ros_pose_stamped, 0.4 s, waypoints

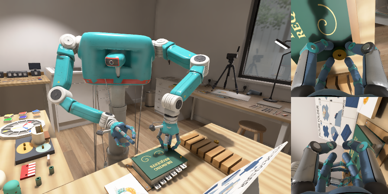R 499 38 109, 88 48 -3, -33 55 -77, 20, tips 0 -17 123, 17 0 123, 0 17 123, -17 0 123. L 476 217 53, 0 1 -100, -56 -83 -1, 34, tips 0 24 123, 24 0 123, 0 -24 123, -24 0 123. Base. Camera 1086 -28 477, -94 20 -29, 19 98 5
right_pose: {position: {x: 0.4988, y: 0.0382, z: 0.1093}, orientation: {x: -0.457, y: 0.555, z: -0.131, w: 0.683}}
right_gripper: {position: 0.0204}
right_thumb: {thumb_x: 0.0000, thumb_y: -0.0169, thumb_z: 0.1233}
right_index: {index_x: 0.0167, index_y: 0.0000, index_z: 0.1229}
right_middle: {middle_x: 0.0000, middle_y: 0.0169, middle_z: 0.1233}
right_ring: {ring_x: -0.0167, ring_y: 0.0000, ring_z: 0.1228}
left_pose: {position: {x: 0.4763, y: 0.2173, z: 0.0529}, orientation: {x: -0.956, y: 0.294, z: 0.001, w: 0.004}}
left_gripper: {position: 0.0340}
left_thumb: {thumb_x: 0.0000, thumb_y: 0.0237, thumb_z: 0.1234}
left_index: {index_x: 0.0242, index_y: 0.0000, index_z: 0.1232}
left_middle: {middle_x: 0.0000, middle_y: -0.0237, middle_z: 0.1229}
left_ring: {ring_x: -0.0238, ring_y: 0.0000, ring_z: 0.1233}
base: {forward: 0.0000, left: 0.0000, turn_left: 0.000}

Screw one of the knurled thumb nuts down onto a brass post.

right_pose: {position: {x: 0.4983, y: 0.0382, z: 0.1092}, orientation: {x: -0.457, y: 0.554, z: -0.128, w: 0.684}}
right_gripper: {position: 0.0200}
right_thumb: {thumb_x: 0.0000, thumb_y: -0.0170, thumb_z: 0.1229}
right_index: {index_x: 0.0168, index_y: 0.0000, index_z: 0.1229}
right_middle: {middle_x: 0.0000, middle_y: 0.0165, middle_z: 0.1227}
right_ring: {ring_x: -0.0169, ring_y: 0.0000, ring_z: 0.1227}
left_pose: {position: {x: 0.4759, y: 0.2153, z: 0.0529}, orientation: {x: -0.987, y: -0.163, z: 0.000, w: 0.005}}
left_gripper: {position: 0.0241}
left_thumb: {thumb_x: 0.0000, thumb_y: 0.0177, thumb_z: 0.1234}
left_index: {index_x: 0.0192, index_y: 0.0000, index_z: 0.1232}
left_middle: {middle_x: 0.0000, middle_y: -0.0197, middle_z: 0.1229}
left_ring: {ring_x: -0.0188, ring_y: 0.0000, ring_z: 0.1233}
base: {forward: 0.0002, left: 0.0000, turn_left: 0.000}
